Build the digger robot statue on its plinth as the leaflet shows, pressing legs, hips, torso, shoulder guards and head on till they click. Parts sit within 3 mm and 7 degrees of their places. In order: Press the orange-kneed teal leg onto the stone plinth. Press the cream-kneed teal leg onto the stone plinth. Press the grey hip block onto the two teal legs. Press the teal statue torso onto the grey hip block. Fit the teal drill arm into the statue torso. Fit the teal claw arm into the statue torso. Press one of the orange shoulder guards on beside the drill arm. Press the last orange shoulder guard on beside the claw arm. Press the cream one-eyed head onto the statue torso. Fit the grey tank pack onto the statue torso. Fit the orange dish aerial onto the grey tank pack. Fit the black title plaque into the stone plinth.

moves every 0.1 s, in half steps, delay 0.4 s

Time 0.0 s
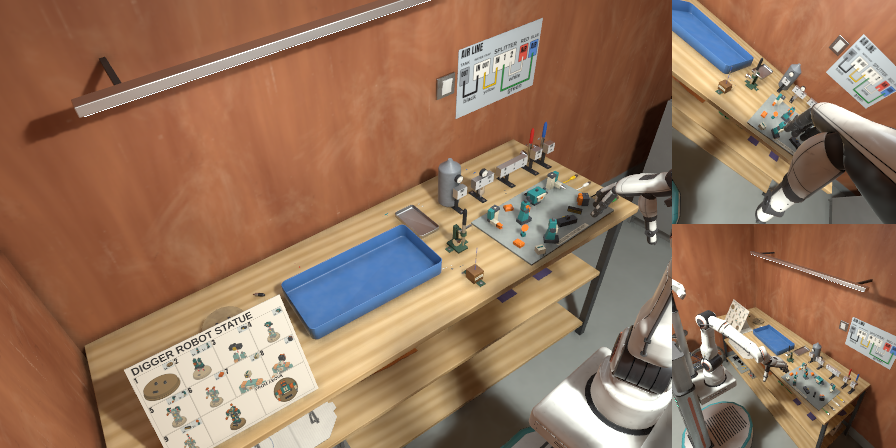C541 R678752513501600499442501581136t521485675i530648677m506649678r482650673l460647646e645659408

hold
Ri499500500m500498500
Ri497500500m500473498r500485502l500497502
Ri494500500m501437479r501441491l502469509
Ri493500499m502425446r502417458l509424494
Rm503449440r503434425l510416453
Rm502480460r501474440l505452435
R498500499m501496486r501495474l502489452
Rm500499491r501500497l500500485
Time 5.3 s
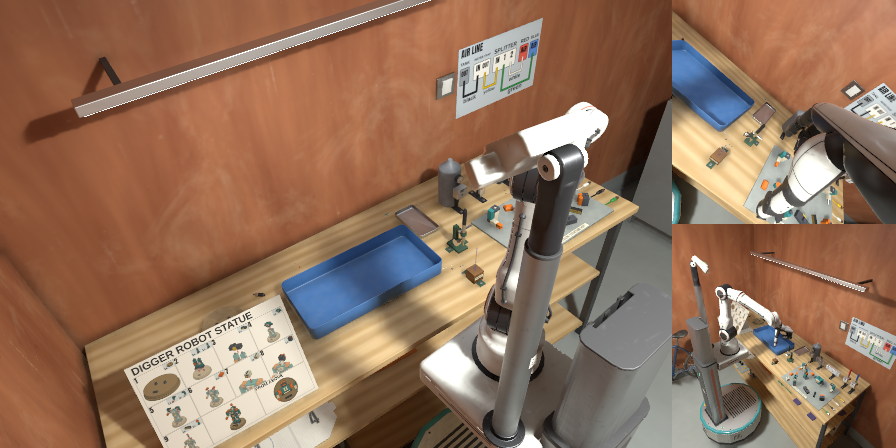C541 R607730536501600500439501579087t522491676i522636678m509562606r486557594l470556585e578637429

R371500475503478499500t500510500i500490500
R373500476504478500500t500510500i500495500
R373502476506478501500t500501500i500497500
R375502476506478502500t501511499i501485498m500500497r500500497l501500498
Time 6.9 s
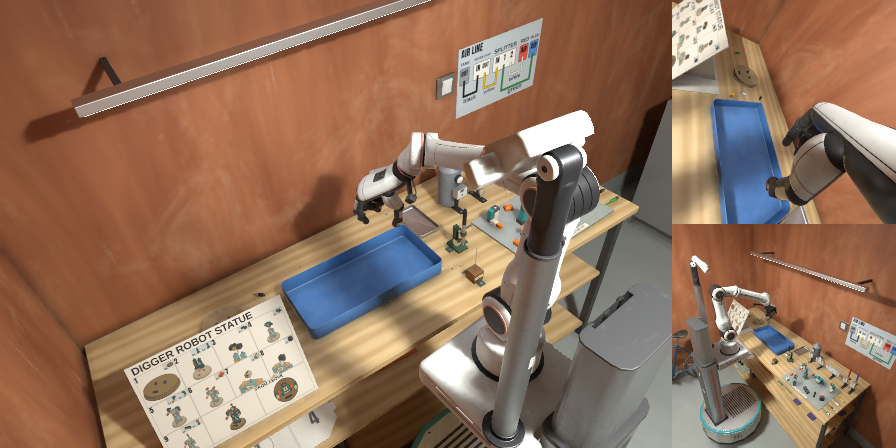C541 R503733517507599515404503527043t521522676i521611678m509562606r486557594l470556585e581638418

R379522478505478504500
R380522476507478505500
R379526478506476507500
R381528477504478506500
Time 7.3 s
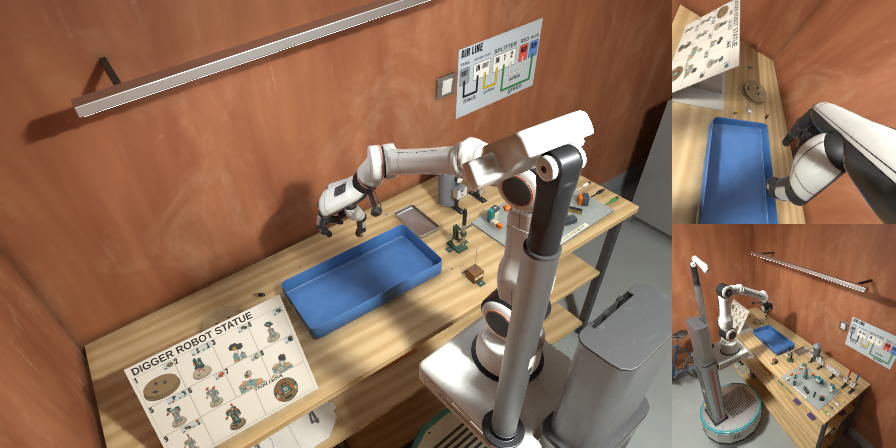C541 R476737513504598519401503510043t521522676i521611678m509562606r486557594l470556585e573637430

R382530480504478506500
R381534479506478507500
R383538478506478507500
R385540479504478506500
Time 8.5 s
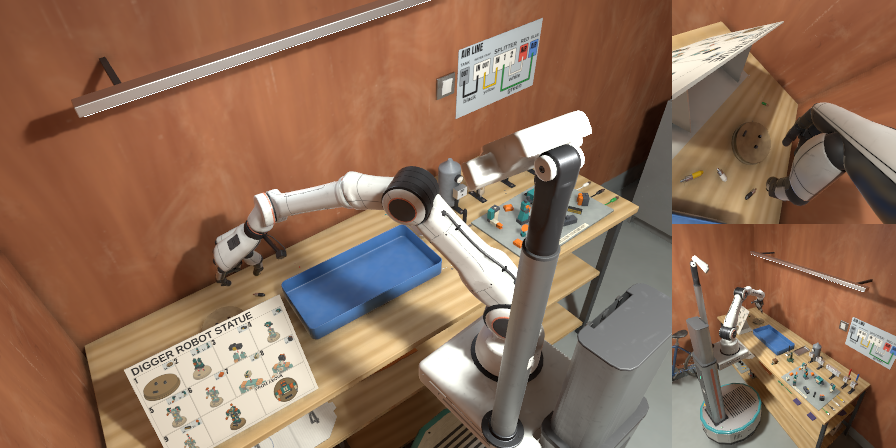C541 R398761499491595529408503462043t521522676i521611678m509562606r486557594l470556585e520663454

R469578495502494505500
R485564500
R497542503
R501524503
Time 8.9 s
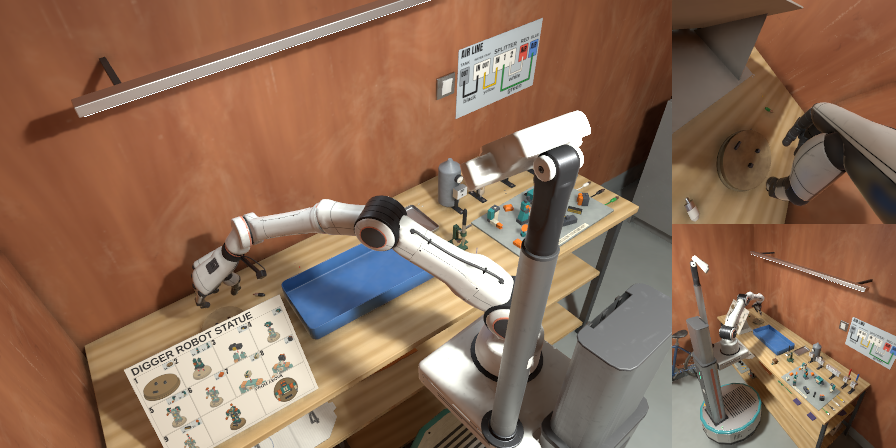C541 R379778495486595529413502451043t521522676i521611678m509562606r486557594l470556585e505684458

R501510503
hold
R504498502
hold
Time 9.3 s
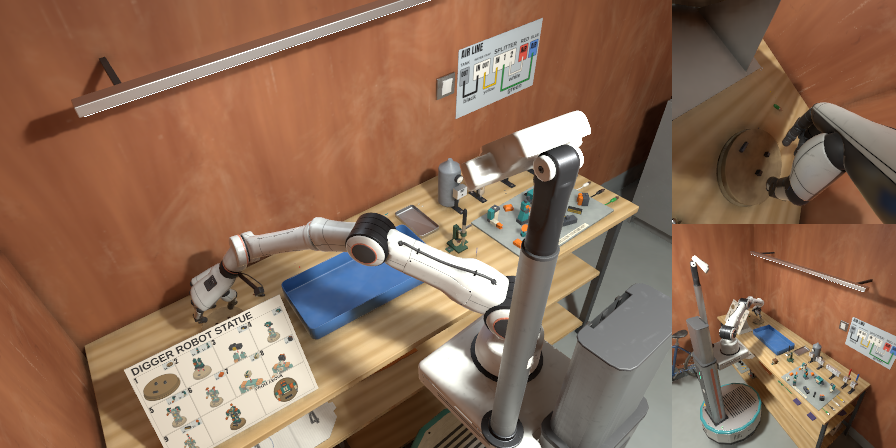C541 R374792495484594529414501449043t521522676i521611678m509562606r486557594l470556585e500694459

hold
hold
hold
R503498499
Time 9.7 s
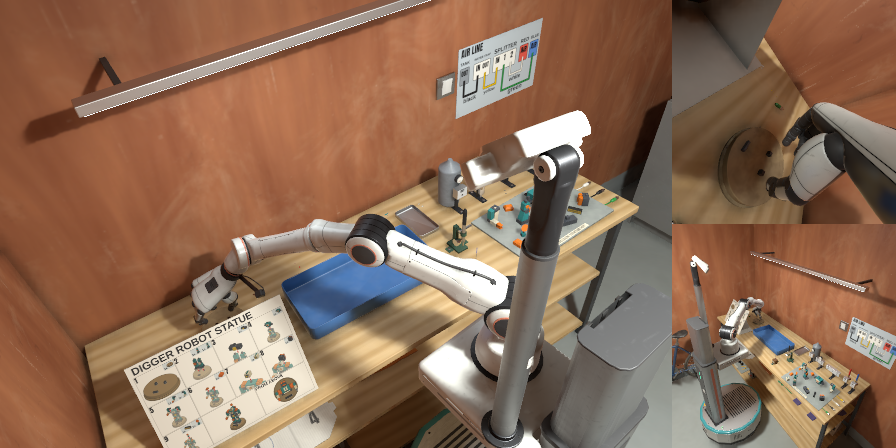C541 R374794495483594529414500449043t521522676i521611678m509562606r486557594l470556585e500695459

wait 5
R504494500
hold
hold
hold
R504498500
R505502498500498500500
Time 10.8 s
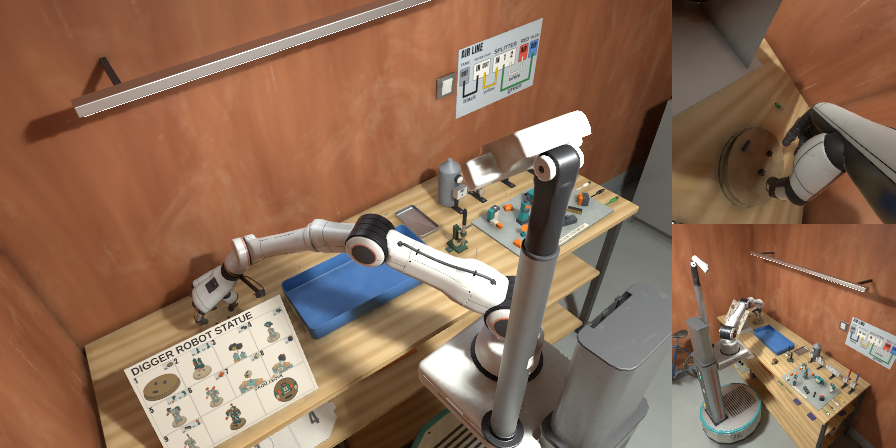C541 R374794495483594529414500449043t521522676i521611678m509562606r486557594l470556585e500695459

R505506498
R504508500
R504508500
R504508500
R507508499
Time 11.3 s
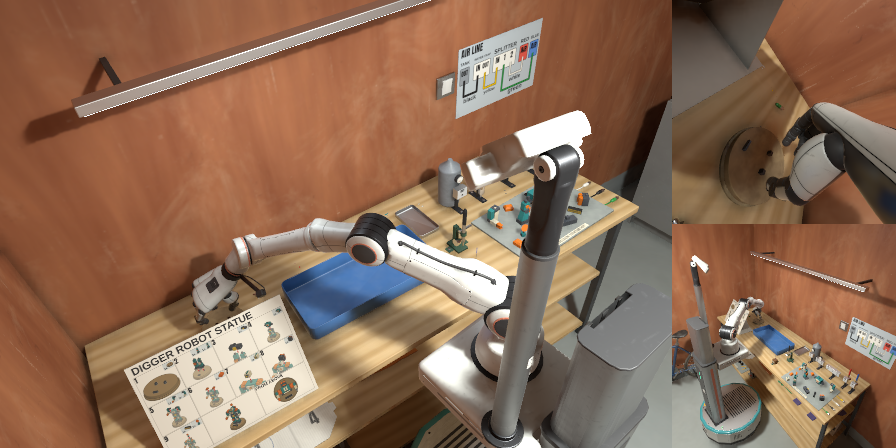C541 R374794495483594529415501448043t521522676i521611678m509562606r486557594l470556585e500695459

R507508499
R504508500499500502500
R504508500
R504510500
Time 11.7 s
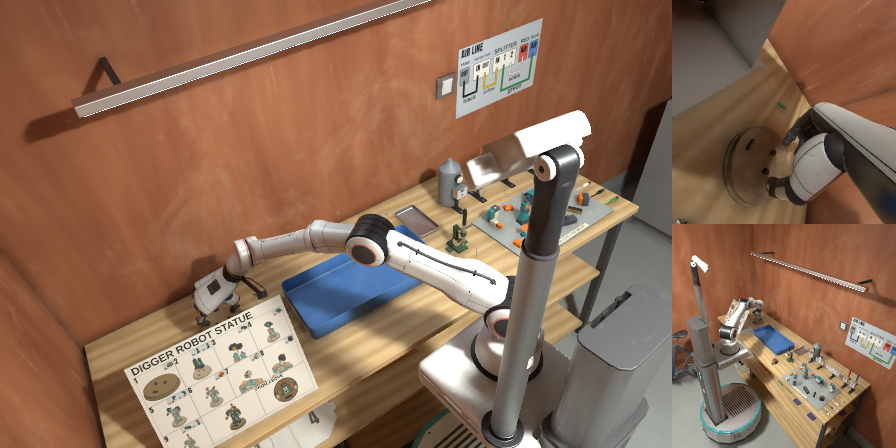C541 R374797495483594529415501448043t521522676i521611678m509562606r486557594l470556585e500696460

R503508497
R503508499
R503506499
R503504499
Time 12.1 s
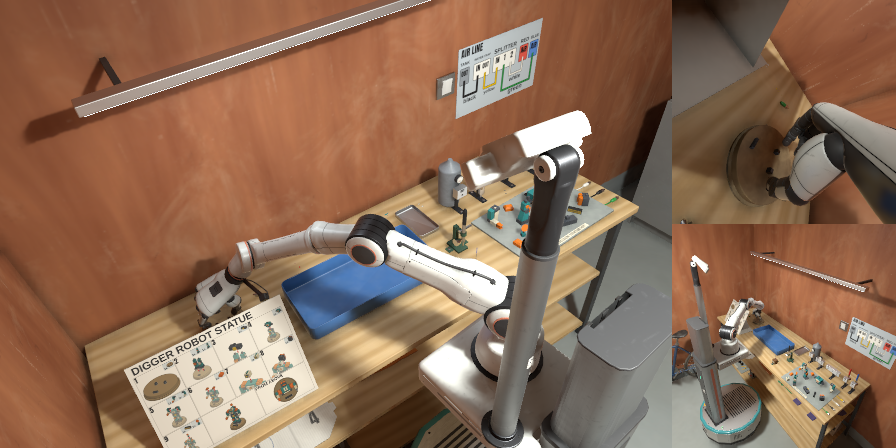C541 R375799495482594529415500448043t521522676i521611678m509562606r486557594l470556585e500696460

R503498499
hold
hold
Rt501500500
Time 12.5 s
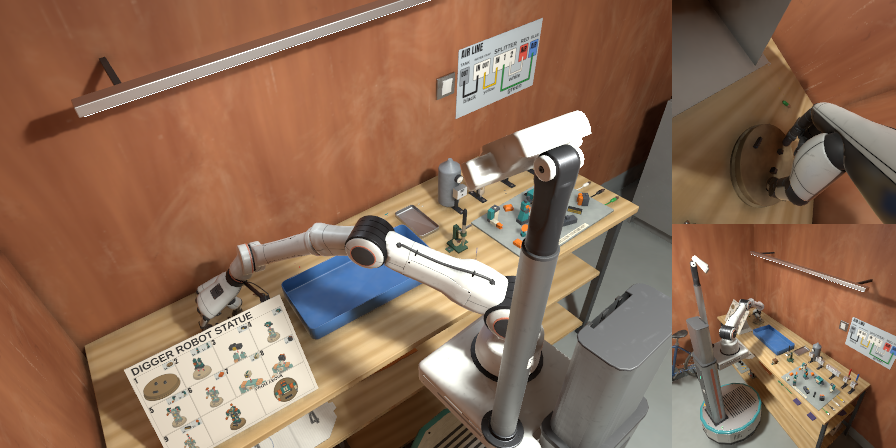C541 R375801495482594529415500448043t521522676i521611678m509562606r486557594l470556585e499697460

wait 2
R504496502t501504500i500497500
Rt500506500i500495500
R502496501
Rt500505500i500496500
Rt500504500i500496500
Rt500504500i500496500
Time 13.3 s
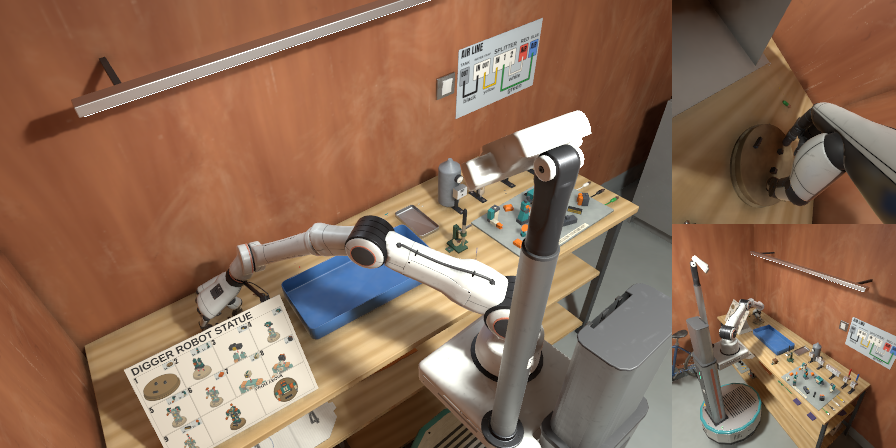C541 R375801495482594529415500448042t521523676i521610678m509562606r486557594l470556585e499697460

Rt500504500i500496500
Rt500504500i500496500
Rt500499500i500496500
Ri500496500
